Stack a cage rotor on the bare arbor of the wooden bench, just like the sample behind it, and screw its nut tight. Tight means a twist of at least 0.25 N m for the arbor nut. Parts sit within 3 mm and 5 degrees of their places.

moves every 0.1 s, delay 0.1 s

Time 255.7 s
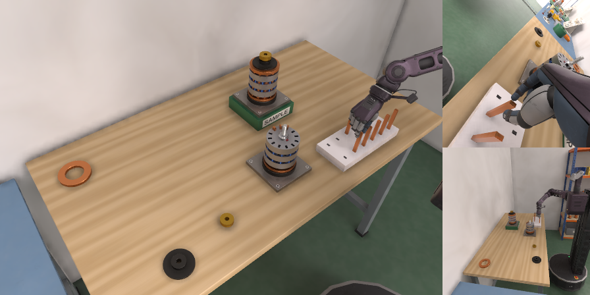C546 R605695457500600500420500440009t512524604i513555606m506537562r492533555l482533550e681623465

hold
R499499499500499500500t501505500i501493500
hold
Rt500505500i501493500
R500500499t500504500i501493499
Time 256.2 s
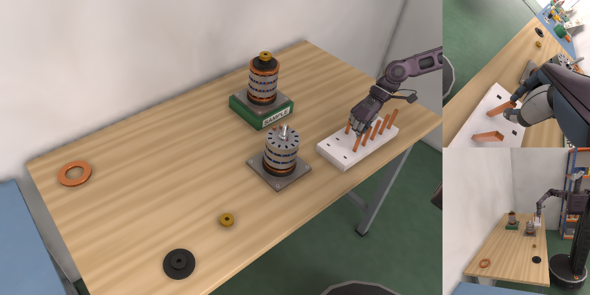C546 R605695457500600500421500439003t513527604i513550606m506537562r492533555l482533550e681623465

Rt500504500i501494499
Rt500502500i500497500
Rt501506498i501494498l500500499
Rt501511496i502489495m500500497r500501498l500500498
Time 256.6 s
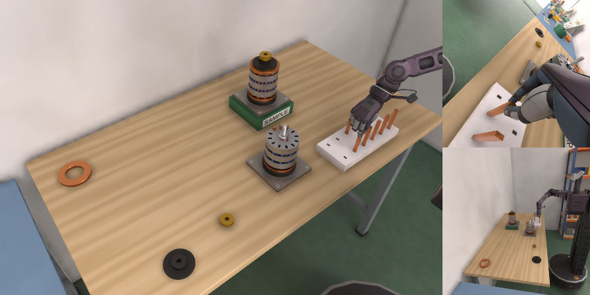C546 R605695457500600500421500439000t513530605i514546606m506537562r492533555l482533550e681624465

Rt501514494i502485493r500500497l501500498
Rl501500498
Rt501514495m500500497r500500498l501501498
Rt502514495r500500498
